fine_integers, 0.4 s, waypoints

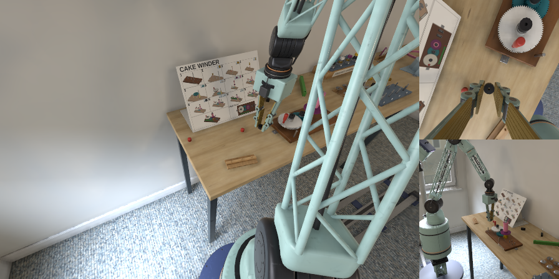R 472 -304 75, 1 0 -100, -97 -24 0, 25. Base. Camera 51 174 608, 61 -31 -73, -46 -89 0
47182,-30372,7513,-24687,19402,-83,2495,0,0,0

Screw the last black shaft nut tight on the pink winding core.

46496,-41090,17100,-25526,18358,-21,1479,-2,-6,0
